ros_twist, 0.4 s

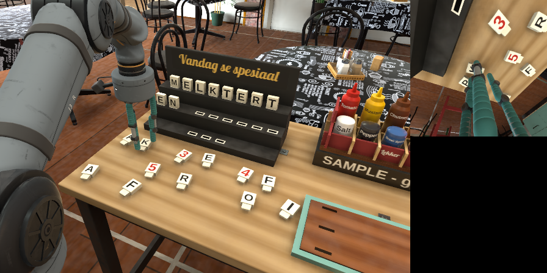R 667 185 36, -1 0 -100, -33 -94 0, 44. Base. Camera 153 -252 511, 74 35 -58, 43 -90 1

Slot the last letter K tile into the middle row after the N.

twist: {linear: {x: 0.000, y: 0.000, z: -0.037}, angular: {x: 0.00, y: 0.00, z: 0.00}}
gripper: {position: 0.044}
cmd_vel: {linear: {x: 0.000, y: 0.000}, angular: {z: 0.000}}
